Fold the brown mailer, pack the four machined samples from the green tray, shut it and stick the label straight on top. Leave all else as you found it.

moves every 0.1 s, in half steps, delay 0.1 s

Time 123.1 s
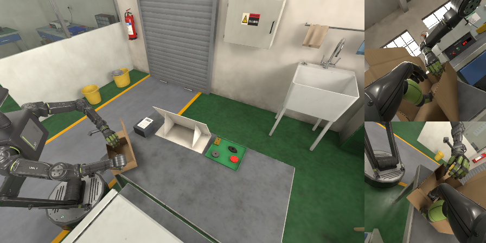C544 R390749399503600499438503578003t516538624i519557625m505554624r488551621l472554610e336697368 L372739445549568445455573551040t515480624i521425626m504425625r487425621l473423609e282710533

L467494586495514496500
L460496577495514496500
L473496545
L490500513498504499500
L499498497
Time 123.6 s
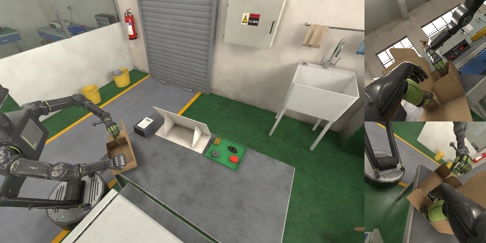C544 R390749399503600498438503578003t516538624i519557625m505554624r488551621l472554610e336697368 L365738463546564438462577552041t515481624i521425626m504425625r487425621l473423609e274707542

hold
hold
L485506543497502497500t500506500i500494500m500494500r500494500l500494500
L469512587491504494500t500515500i500486500m500485500r500485500l500488500
L463514608488506493500i500487500m500487500
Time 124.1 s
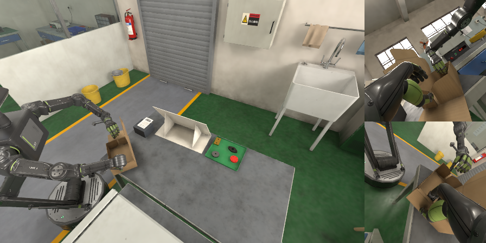C544 R390749399503600499438503578003t516538623i519557625m505554624r488551621l472554610e336697368 L364738466545563437464578551043t515482624i521424626m504424625r487423621l472421609e272707543

L464514604488506493500t500509500r500492500
L465516602489506491500l500498499
L464522600489506491500l500498499
L466540590485504490500
L467560575480504490500
